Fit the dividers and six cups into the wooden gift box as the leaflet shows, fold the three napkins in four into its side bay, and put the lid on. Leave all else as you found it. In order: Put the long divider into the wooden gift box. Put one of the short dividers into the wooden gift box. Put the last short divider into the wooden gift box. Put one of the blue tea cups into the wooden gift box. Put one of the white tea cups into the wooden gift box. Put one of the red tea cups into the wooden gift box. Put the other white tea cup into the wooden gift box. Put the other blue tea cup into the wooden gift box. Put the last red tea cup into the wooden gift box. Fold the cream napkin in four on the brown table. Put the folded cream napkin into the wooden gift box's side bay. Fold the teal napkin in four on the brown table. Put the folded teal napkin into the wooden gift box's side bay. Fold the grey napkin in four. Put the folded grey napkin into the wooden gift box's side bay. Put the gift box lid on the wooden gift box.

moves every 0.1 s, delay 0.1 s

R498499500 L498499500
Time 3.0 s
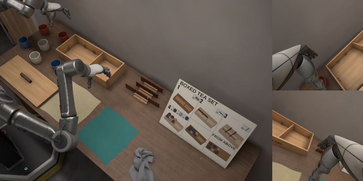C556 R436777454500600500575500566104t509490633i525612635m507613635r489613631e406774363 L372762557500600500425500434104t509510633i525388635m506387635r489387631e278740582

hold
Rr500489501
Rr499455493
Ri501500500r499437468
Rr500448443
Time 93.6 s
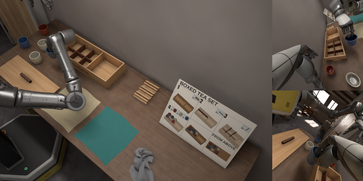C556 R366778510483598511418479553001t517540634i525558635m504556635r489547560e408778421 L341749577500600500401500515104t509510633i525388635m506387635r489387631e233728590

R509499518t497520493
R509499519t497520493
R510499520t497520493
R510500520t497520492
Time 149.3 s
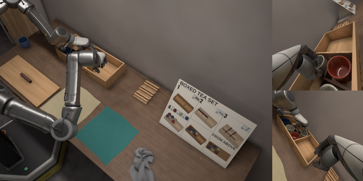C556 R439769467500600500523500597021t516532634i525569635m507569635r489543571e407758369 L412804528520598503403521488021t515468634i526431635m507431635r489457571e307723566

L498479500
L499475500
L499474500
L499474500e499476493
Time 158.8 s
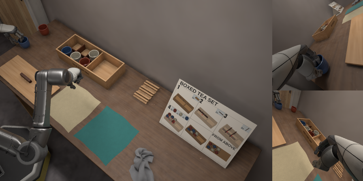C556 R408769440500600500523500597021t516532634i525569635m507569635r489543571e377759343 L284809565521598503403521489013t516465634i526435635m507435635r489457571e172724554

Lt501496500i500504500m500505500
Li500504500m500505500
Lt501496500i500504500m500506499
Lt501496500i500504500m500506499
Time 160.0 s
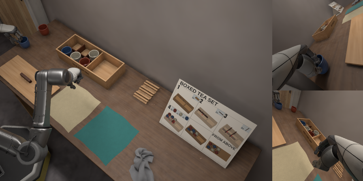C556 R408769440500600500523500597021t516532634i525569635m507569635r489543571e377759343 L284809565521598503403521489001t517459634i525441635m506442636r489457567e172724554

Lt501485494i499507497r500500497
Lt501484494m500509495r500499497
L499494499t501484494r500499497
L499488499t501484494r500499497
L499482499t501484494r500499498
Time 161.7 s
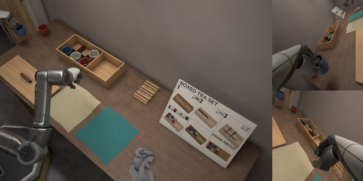C556 R408769440500600500523500597021t516532634i525569635m507569635r489543571e377759343 L291779563521598502403521489001t517459634i525441635m506442635r489453560e174706550

L527497493t500480492e527500512
L528498493t500481492e528502512
L527499493t499481492
L527498494t499481492m500512494
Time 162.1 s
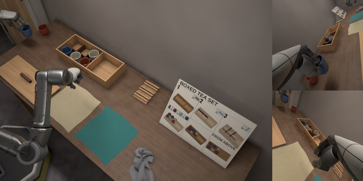C556 R408769440500600500523500597021t516532634i525569635m507569635r489543571e377759343 L303779560520598502403521489001t517458634i525441635m506442635r489453560e186706555

L528498494t499481493
L528498493t499481493m499511494
L527498494t499481493
L527498494t499481492
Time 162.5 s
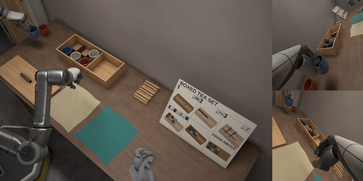C556 R409769440500600500523500597021t516532634i525569635m507569635r489543571e377759343 L316779558520598502403521489001t517459634i525441635m508442635r489453560e198707558

L527499493t499481492
L528499494t499481492
L528498494t499481493
L527498493t499481493
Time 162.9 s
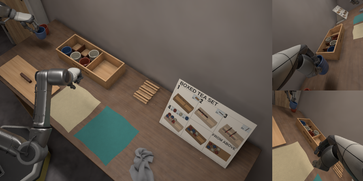C556 R409769440500600500523500597021t516532634i525569635m507569635r489543571e377759342 L328779555520598502403521489001t517459634i525441635m507442635r489453560e210708560

L527498493t498481493
L527498494t498481493e531500499
L527498494t498481492
L527498494t498481492
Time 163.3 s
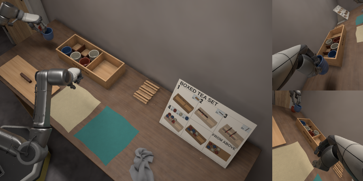C556 R409769440500600500523500597021t516532634i525569635m507569635r489543571e377759342 L341779553520598502403521489001t517459634i525441635m507443635r489453560e223708559

L527498494t498481492
L527498494t498481493
L527498494t498481493
L527498494t498481493
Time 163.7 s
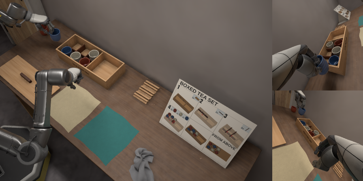C556 R409769440500600500523500597021t516532634i525569635m507569635r489543571e377759342 L353779550520598502403521489001t517459634i525441635m507443635r489453560e235709558

L527498494t498481493
L527498493500499499500t498481493
L527498493t498481493e531501490
L527498494t498481493
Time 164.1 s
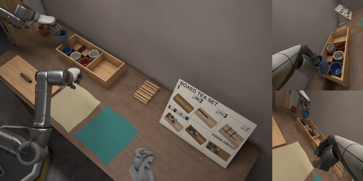C556 R409769440500600500523500597021t516532634i525569635m507569635r489543571e377758342 L368779547520598502403520488001t517459634i525441635m507443635r489453560e248709554

L527498494t497481493
L527499494t497481493
L527498494t497481492
L526498494t497481492
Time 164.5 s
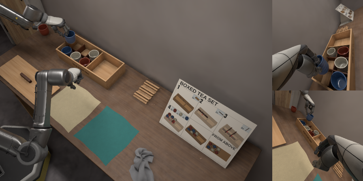C556 R409769440500600500523500597021t516532634i525569635m507569635r489543571e377758342 L380778544520598502403521488001t517459634i525441635m507443635r489453560e260709548

L526499494t497481493
L525500495t497481493
L522503495t497481493e526506483
L515510497t497481493
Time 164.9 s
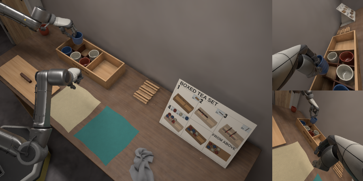C556 R409769440500600500523500597021t516532634i525569635m507569635r489543571e377758342 L391779542520598502403521488001t517459634i525441635m507443635r489453560e271710541

L508516498t497481493
L503521500t497481493
L500522500t497481493
L498518500t496481493
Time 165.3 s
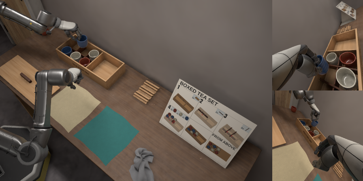C556 R409769440500600500523500597021t516532634i525569635m507569635r489543571e377758342 L395788541521598502403521488001t517459634i525441635m507443635r489453560e274718541

L498512500t496481493
L498505500t496481493
L498501499t496481493
Lt496481493i499508497
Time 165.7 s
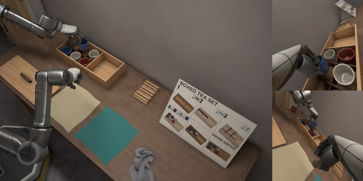C556 R409769440500600500523500597021t516532634i525569635m507569635r489543571e377758342 L395792541521598502403521488001t517459634i525441635m507443635r489453560e274721542

Lt496481493
Lt496481493
Lt496481493
L497498500t496481493m498512494
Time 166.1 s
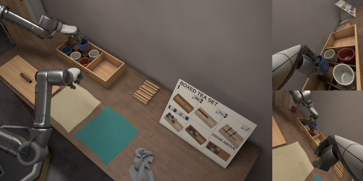C556 R409769440500600500523500597021t516532634i525569635m507569635r489543571e377758342 L395792541521598502403521488001t517459634i526441635m507442635r489453560e274721542

L496498500t496481493
Lt496481493
L498499500t496481493
Lt496481493m500511494
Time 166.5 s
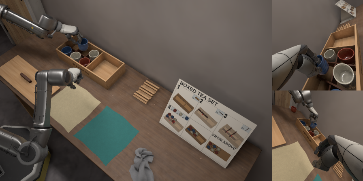C556 R409769440500600500523500597021t516532634i525569635m507569635r489543571e377758342 L394792541521598502403521488001t517459634i526441635m506443636r489453560e274721542

Lt495481493
Lt495481493
Lt495481493
Lt495481493
Lt495481493
Lt495481493
L498500500t495481493
L498502500t495481493
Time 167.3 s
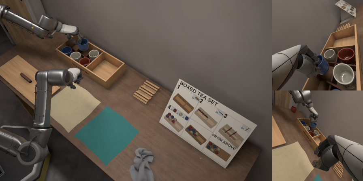C556 R409769440500600500523500597021t516532634i525569635m507569635r489543571e377758342 L394792541521598502403521488001t517459634i526441635m508443636r489453560e274722542

L498504499t495481493
L498507499t495481493
L499509500t495481493
L499511500t495481493
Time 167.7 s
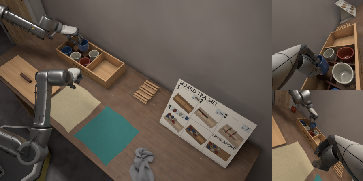C556 R409769440500600500523500597021t516532634i525569635m507569635r489543571e377758342 L394796541521598502403521488001t517459634i526441635m508443636r489453560e274724542

L498511499t495481493
L498511499t495481493i499507497m498512494e505508497
L498511500t495481493e505508497
L498511500t495481492m498512493e505511498
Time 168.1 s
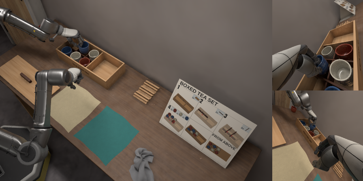C556 R409769440500600500523500597021t516532634i525569635m507569635r489543571e377758342 L395801541521598503403521488001t517459634i526442635m508442636r489453560e275728542

L498511500t495481492e504514499
L498510500t495482492
L498508500t495482493
L498505499t495481493
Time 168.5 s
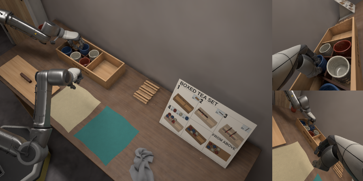C556 R409769440500600500523500597021t516532634i525569635m507569635r489543571e377758342 L395805541521598502403521488001t517459634i526442635m507443635r489453560e275733543

L498503499t495481493
Lt495481493
Lt495481493
Lt495481493
Lt495481493
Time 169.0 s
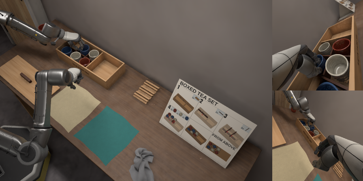C556 R409769440500600500523500597021t516532634i525569635m507569635r489543571e377758342 L395807541521598502403521488001t517459634i526442635m507443635r489453560e275734543

L498500500t497489497i499503499m499506497
Lt500499500i500501500m500501500
Lt500501500i500499500m500499500
hold
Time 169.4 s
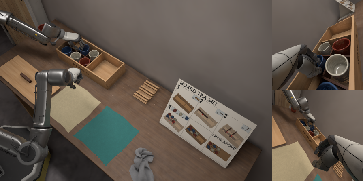C556 R409769440500600500523500597021t516532634i525569635m507569635r489543571e377758342 L395807541521598502403521488003t517461634i526441635m507442636r489453560e275734543

Lt500500499i500499499m500499499
Lt500501500i500498500
Lt499504500i500495500m500496500
Lt499509500i500491501m500489500r500502505
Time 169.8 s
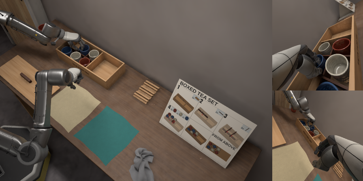C556 R409769440500600500523500597021t516532634i525569635m507569635r489543571e377758342 L395807541521598502403521488007t516463634i526439635m507440635r489453560e275734543

Lt499507500m500491500
Lt500503500r500501506
Lr500501506
Lr500501505
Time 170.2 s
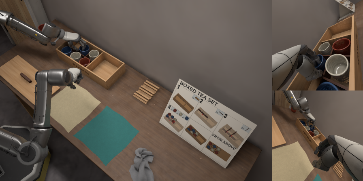C556 R409769440500600500523500597021t516532634i525569635m507569635r489543571e377758342 L395807541521598502403521488021t515468634i526431636m507431635r489455568e275734543

hold
hold
L498493499r500500501
L498487499t500500501
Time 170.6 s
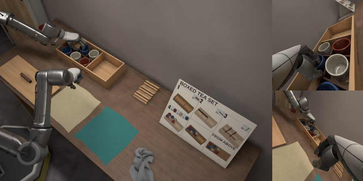C556 R409769440500600500523500597021t516532634i525569635m507569635r489543571e377758342 L395806541521598502403521488021t515468634i526431636m507431635r489456571e275733543

L498479500
L498474500t500499500
L496470501
L493472502e499475497
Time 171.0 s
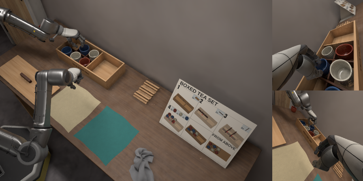C556 R409769440500600500523500597021t516532634i525569635m507569635r489543571e377758342 L394794541521598503403522488020t516468634i526431636m507431635r489456571e274725543

L487479506500496501500e493480501
L481486511500493500500
L475494514500491500500
L471499516500490500500
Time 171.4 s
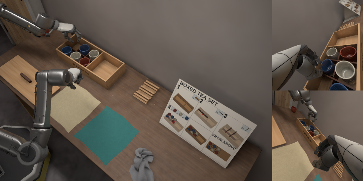C556 R409769440500600500523500597021t516532634i525569635m507569635r489543571e377758342 L387790546521598505405521479020t516468634i526431636m507431635r489456571e267720547

L470500517500490500500
L471500517500490500500
L471501517499490501500e481499510
L471500517500491501500e480497509
